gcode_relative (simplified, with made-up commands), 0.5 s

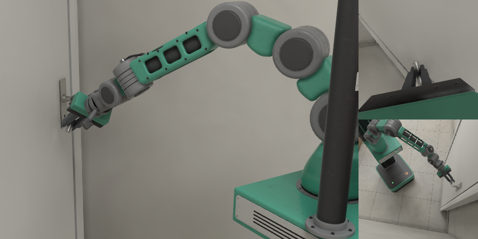R 771 320 959, 83 18 -52, 16 83 54, 16. Camera -624 881 1383, 80 -54 -26, -56 -83 2

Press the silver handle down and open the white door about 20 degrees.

G91 G1 X-54.1 Y-31.2 Z7.7 A4.4 B4.1 C-5.3 S0.0
